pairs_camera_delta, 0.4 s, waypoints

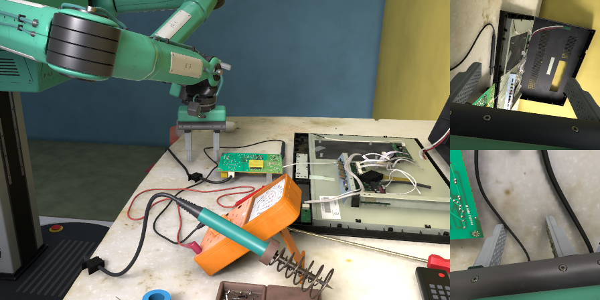R -55 13 1118, -1 93 36, -100 0 -3, 53. L -15 -163 1205, 94 33 1, 31 -88 -35, 110. Camera 413, 0 -94 -35

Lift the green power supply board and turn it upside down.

R: position x=+5 y=+0 z=-1 rotation rx=+0.0 ry=-0.1 rz=-0.2 | L: position x=+0 y=+0 z=+0
